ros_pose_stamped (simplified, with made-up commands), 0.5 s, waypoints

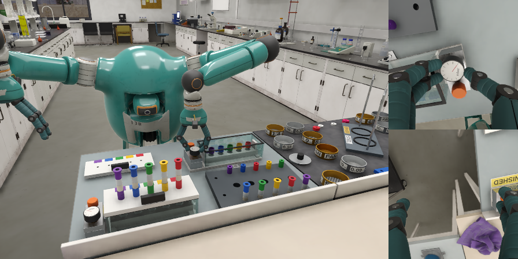R 553 -316 237, 1 0 -100, 0 100 0, 126, tips 0 -75 146, 12 74 147, -12 74 147. L 413 169 89, 0 3 -100, -14 -99 -3, 30, tips 0 24 145, 12 -24 147, -12 -23 147. Camera 1217 45 527, -90 14 -41, 15 99 1
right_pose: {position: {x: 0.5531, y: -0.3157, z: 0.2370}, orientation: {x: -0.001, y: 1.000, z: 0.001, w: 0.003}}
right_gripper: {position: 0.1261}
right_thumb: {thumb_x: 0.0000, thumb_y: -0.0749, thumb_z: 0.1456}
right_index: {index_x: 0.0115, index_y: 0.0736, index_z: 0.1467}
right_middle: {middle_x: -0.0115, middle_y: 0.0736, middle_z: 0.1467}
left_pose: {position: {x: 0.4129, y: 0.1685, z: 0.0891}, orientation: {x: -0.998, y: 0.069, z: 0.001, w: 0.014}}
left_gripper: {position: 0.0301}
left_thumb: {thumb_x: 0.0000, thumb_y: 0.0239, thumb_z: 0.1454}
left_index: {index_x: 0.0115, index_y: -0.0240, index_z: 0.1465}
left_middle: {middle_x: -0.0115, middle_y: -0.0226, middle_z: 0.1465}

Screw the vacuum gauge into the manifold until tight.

left_pose: {position: {x: 0.4122, y: 0.1700, z: 0.0889}, orientation: {x: -0.862, y: 0.507, z: -0.007, w: 0.013}}
left_gripper: {position: 0.0150}
left_thumb: {thumb_x: 0.0000, thumb_y: 0.0136, thumb_z: 0.1420}
left_index: {index_x: 0.0115, index_y: -0.0151, index_z: 0.1445}
left_middle: {middle_x: -0.0115, middle_y: -0.0152, middle_z: 0.1443}
